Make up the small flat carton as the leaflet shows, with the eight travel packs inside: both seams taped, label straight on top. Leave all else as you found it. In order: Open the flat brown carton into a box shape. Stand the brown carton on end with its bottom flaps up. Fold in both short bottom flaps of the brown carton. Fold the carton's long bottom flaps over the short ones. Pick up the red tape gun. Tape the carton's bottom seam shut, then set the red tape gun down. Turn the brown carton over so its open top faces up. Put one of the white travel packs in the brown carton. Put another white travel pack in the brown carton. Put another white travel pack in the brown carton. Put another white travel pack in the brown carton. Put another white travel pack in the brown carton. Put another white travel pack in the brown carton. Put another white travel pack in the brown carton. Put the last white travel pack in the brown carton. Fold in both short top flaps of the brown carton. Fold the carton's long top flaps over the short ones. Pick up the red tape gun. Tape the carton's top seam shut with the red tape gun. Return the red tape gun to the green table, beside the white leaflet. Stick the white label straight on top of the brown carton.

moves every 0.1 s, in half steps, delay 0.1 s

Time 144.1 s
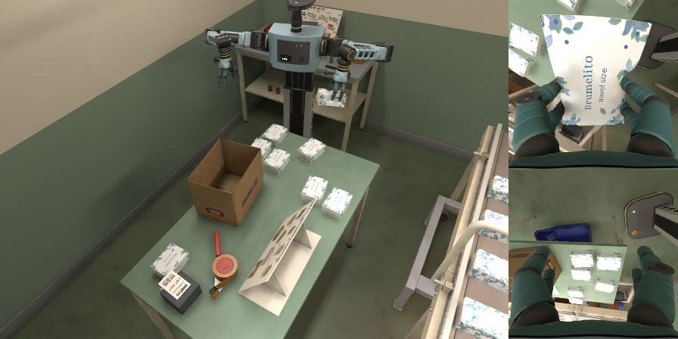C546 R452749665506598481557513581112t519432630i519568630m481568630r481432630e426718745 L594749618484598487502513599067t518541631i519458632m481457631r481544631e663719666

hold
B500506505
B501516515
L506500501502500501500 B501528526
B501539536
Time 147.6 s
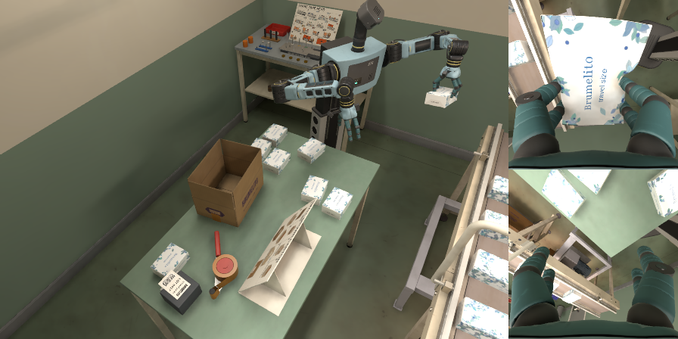C546 R597748545518598490483513598112t519432630i519568630m481568630r481432630e522718583 L731749611497598480432513573067t518541631i519458632m481457631r481544631e746719694

hold
hold
hold
hold
hold
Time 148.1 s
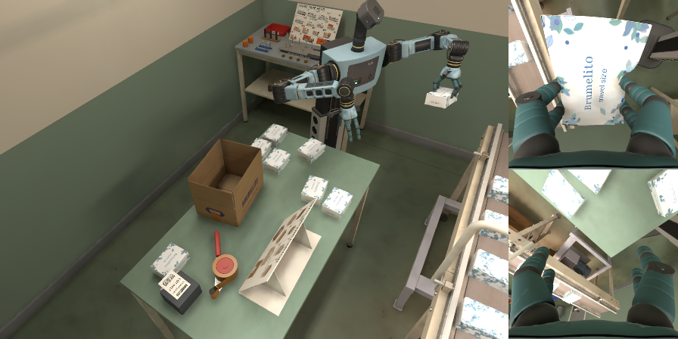C546 R597749544518598490483513598112t519432630i519568630m481568630r481432630e522718583 L731749611497598480432513573067t518541631i519458632m481457631r481544631e746719693

hold
hold
hold
R494532477500486504500
R488564452501472507500 L498498504
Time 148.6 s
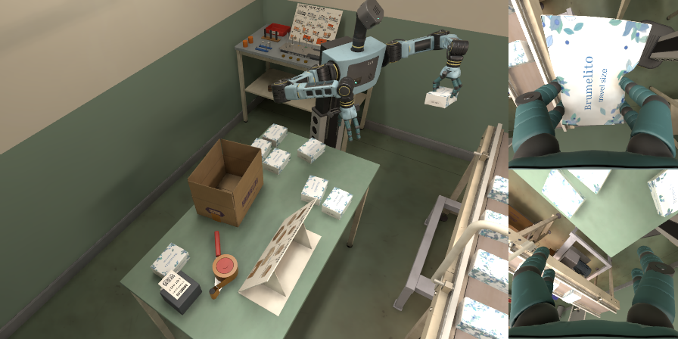C546 R597749544518598490483513598112t519432630i519568630m481568630r481432630e522718583 L731749611497598480432513573067t518541631i519458632m481457631r481544631e747719693

R484590432501460512500
R482602422501456512500
R482606418500454513500
R482608418500452513500
R481608420498452513500
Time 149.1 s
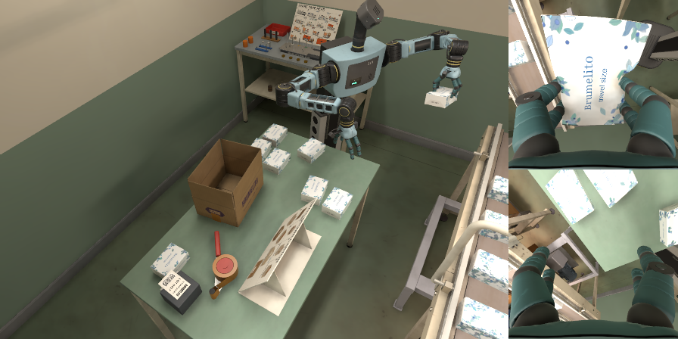C546 R594767530512599496457509590112t519432630i519568630m481568630r481432630e526719579 L731749611497598480432513573067t518541631i519458632m481457631r481544631e746719693

R481608421498452513500
R481608420498454513500e557512457
R481608420498454513500
R482608422498454513500
R483610429498456513500
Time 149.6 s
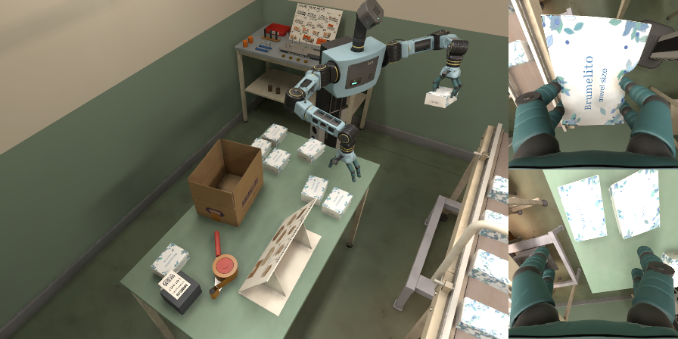C546 R591788514505600501430503572112t519432630i519568630m481568630r481432630e536722571 L731749611497598480432513573067t518541631i519458632m481457631r481544631e746719693

R488618447497468510500
R492618467497480505500
R494590486
hold
hold
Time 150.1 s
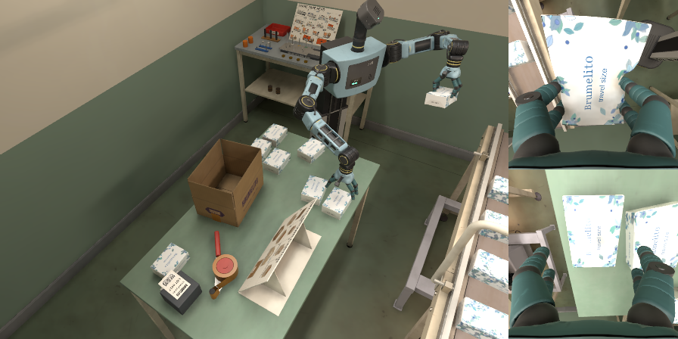C546 R589809505499600502419499558112t519432630i519568630m481568630r481432630e547729565 L731749611497598480432513573067t518541631i519458632m481457631r481544631e746719693

hold
R499502502
hold
R499506502
R497530501
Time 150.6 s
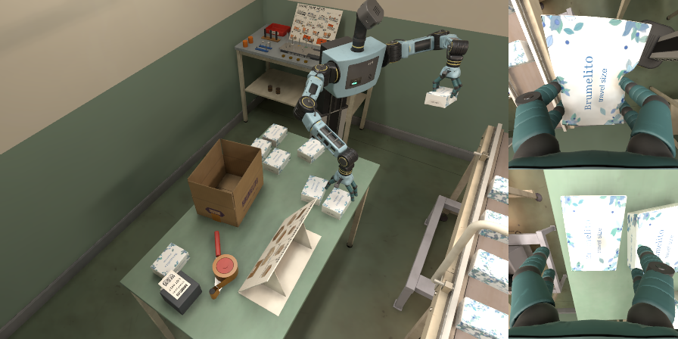C546 R589811505500600501418499558112t519432630i519568630m481568630r481432630e547730565 L731749611497598480432513573067t518541631i519458632m481457631r481544631e746719693

R498560499498502499500
R498578499
R498582499t500508501i500494501m500496501r500504501
R497562501500502500500t500516501i500488501m500489501r500511501
R497540501t500515501m500488501r500511501
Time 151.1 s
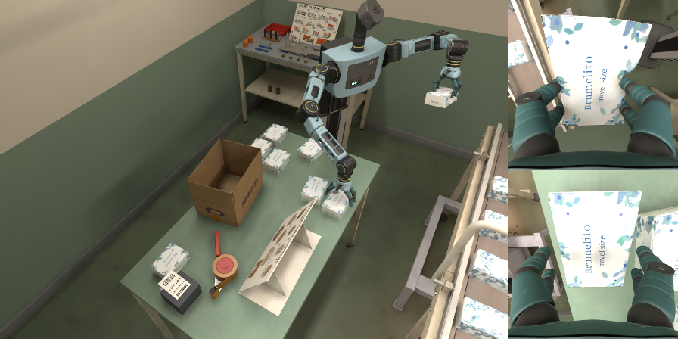C546 R589824505500600501419499559107t519440631i519563631m481564631r481436630e552736564 L731749611497598480432513573067t518541631i519458632m481457631r481544631e746719693

Rt500513500i500487500m500487500r500513500
Rt500511500i500487500m500488500r500513500
Rt500506500i500487500m500488500r500512500
Rt500506500i500494500m500494500r500506500
R499500502i500493500m500494500r500506500
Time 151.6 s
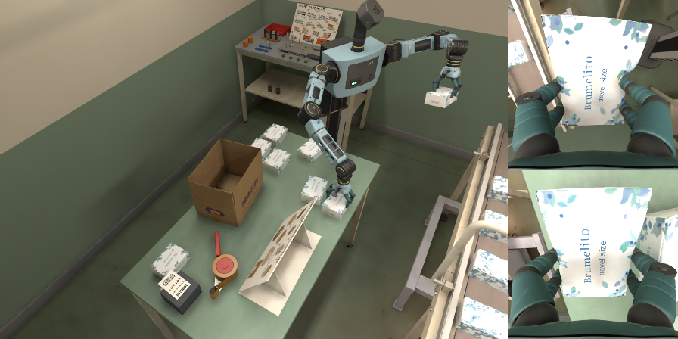C546 R589826505500600501419499559082t519452631i519550630m481551630r481450631e553738563 L731749611497598480432513573067t518541631i519458632m481457631r481544631e746719693

Ri500493501m500493501r500506501
Rr500507501
R499498502
Ri500496501m500496501r500504501
R499498502t500507501i500490501m500490501r500509501
Rt500511500i500484500m500484500r500515500
R499498502t500511500i500483500m500483500r500516500
R499492502t500510500i500484500m500484500r500515499
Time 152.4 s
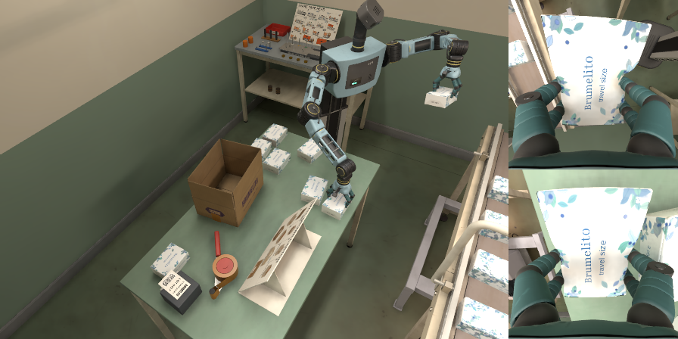C546 R589826505500600501419499559069t519459631i519544631m481545631r481457632e553737564 L731749611497598480432513573067t518541631i519458632m481457631r481544631e746719693

R499482502t500509500
R499460502t500507500i500490500m500490500r500509500
R498434504i500493500m500493500r500506500
R499404506t500504500i500495500m500495500r500505500e473454505
R500380513500502500500i500496500m500496500r500504500e463442511
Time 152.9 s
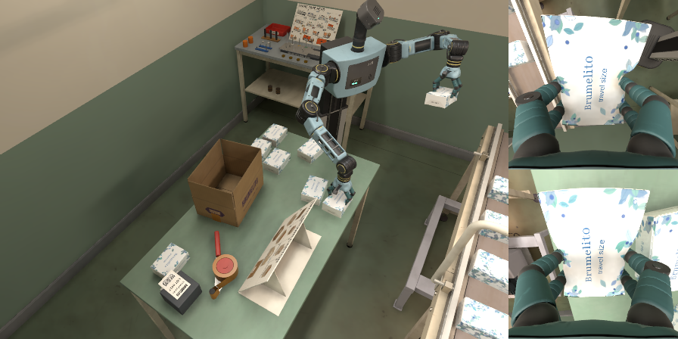C546 R589819505500600500419500559065t519461631i519541632m481542631r481459631e551735564 L731749611497598480432513573067t518541631i519458632m481457631r481544631e746719693

R505370531500514496500t500503500i500496500m500496500r500503500
R508370551499528493500t500503500i500496500m500496500
R511374568501538489500t500503500m500496500r500503500
R514376580499544488500t500503500i500496500m500496500
R516376586500546487500
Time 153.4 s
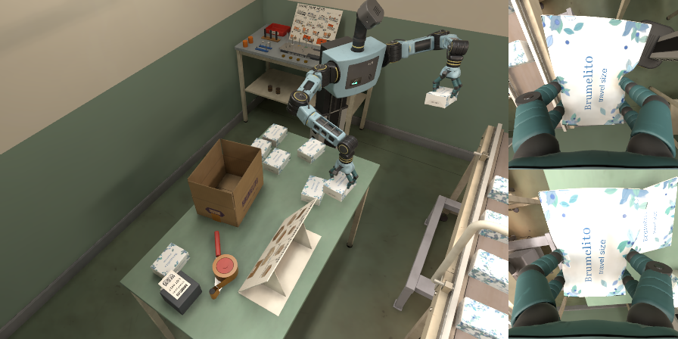C546 R591795512504600499429504570069t519460631i519544631m481545631r481456631e540725568 L731749611497598480432512573067t518541631i519458632m481457631r481544631e746719693

R515378588502546487500m500496500
R517378588502546487500t500503500r500504500
R517380588502546487500
R516380590502546487500
R516380590502546487500t500504500i500494500m500494500r500505500
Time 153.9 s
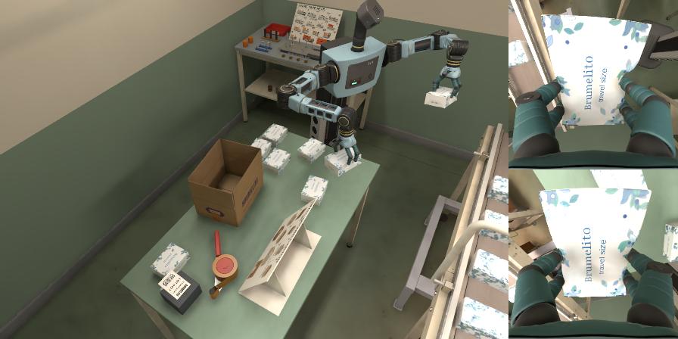C546 R595769530512599494457511590070t518459631i519545631m481546631r481456631e526720579 L731749611497598480432512573067t518541631i519458632m481457631r481544631e746719693

R514380589502548487500t500505500i500492500m500492500r500507500
R514386585502544487500
R509416563502532492500
R506452538503518495500i500494500m500494501r500505500
Rt500504500
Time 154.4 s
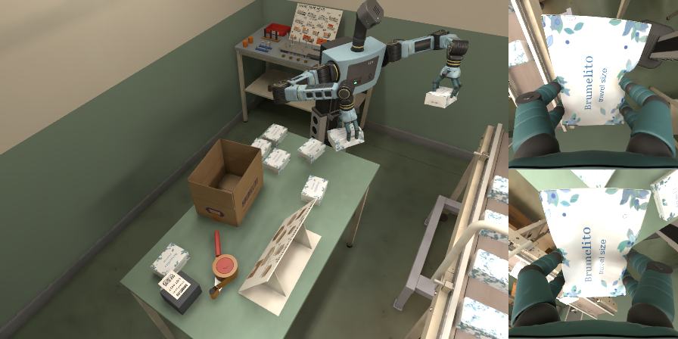C546 R597751544517598490481513597069t518459631i519545631m481545631r481457631e522719583 L731749611497598480432513573067t518541631i519458632m481457631r481544631e746719693

Ri500495500m500495500r500504500
Rt500503500m500495500
Rm500496500
Rr500504500
Ri500495500
R499498502
Rm500495500
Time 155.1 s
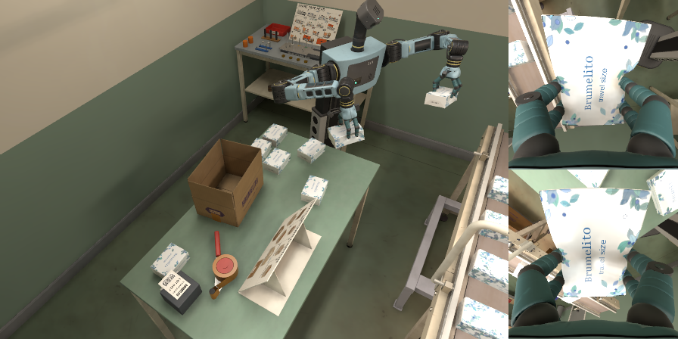C546 R597749545518598491484512598070t518459631i519545631m481546631r481456631e522718583 L731749611497598480432513573067t518541631i519458632m481457631r481544631e746719693

Rt500504500i500494500r500505500
Rm500494500
hold
hold
Rm500495500
Rr500504500
Rt500503500
Ri500495500
hold
hold
Rt500504500i500494500r500505500
Ri500493500m500494500
hold
hold
Ri500494500m500495500
hold
Ri500495500r500504500
Rm500496500
Rt500503500
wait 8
B497501498
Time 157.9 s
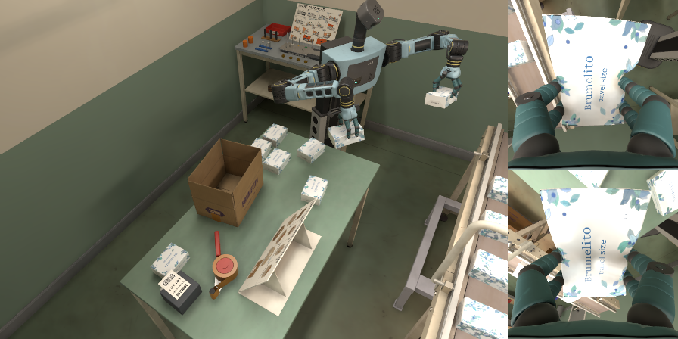C546 R597749545518598491484512598071t518459631i519545631m481546631r481456631e522718583 L731749611497598480432513573067t518541631i519458632m481457631r481544631e746719693

B488505490
B475510478
B463515466
Ri500494500m500495500r500505500 B453519457
B447522452
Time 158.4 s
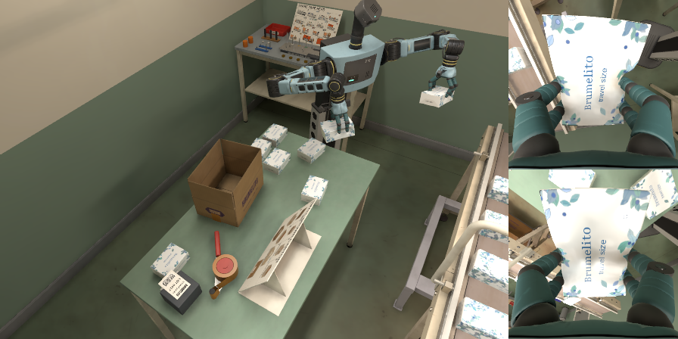C546 R587750559517598490491512599071t518459631i519545631m481546631r481455631e516719600 L725749615495598481438512578067t518541631i519458632m481457631r481544631e747719696

B445523451
B448522453
B454519459
Ri500495500r500504500 B464515468
B477510479
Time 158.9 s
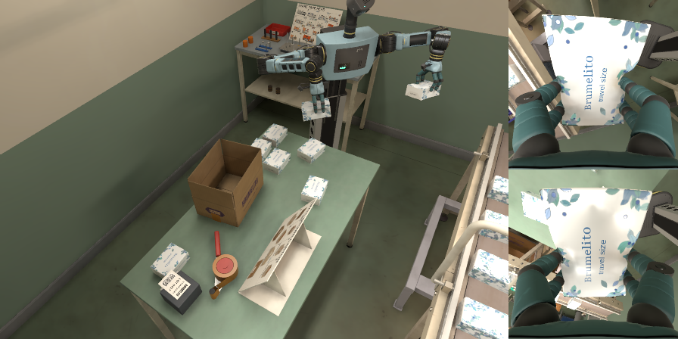C546 R568749597515598487508512599071t518459631i519545631m481546631r481456631e505718648 L714749628492598481452513587067t518541631i519458632m481457631r481544631e749719703

B490504490
B497498498
B496492501
B492486501
B489481501
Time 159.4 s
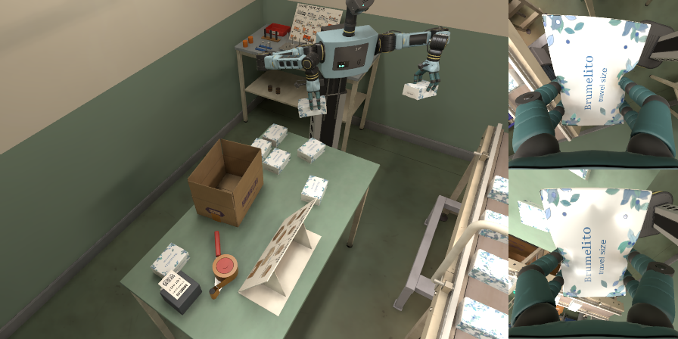C546 R565750601515598487510512599071t518459631i519546631m481546631r481455631e503718659 L711750629491598482454512588067t518541631i519458632m481457631r481544631e748719705

B485476501
B482471501
B479467501
B476462501
B473458502
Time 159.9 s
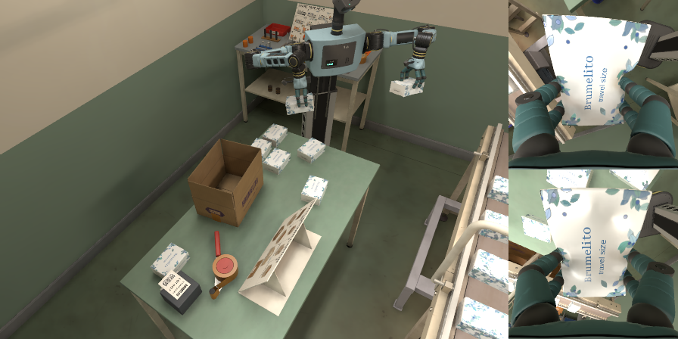C546 R546749610515598487510512599071t518459631i519546631m481546631r481455631e483718666 L692749638491598482454512588067t518541631i519458632m481457631r481544631e728719714

B471454502
B469450502
B467447502
B465444502
B464442502
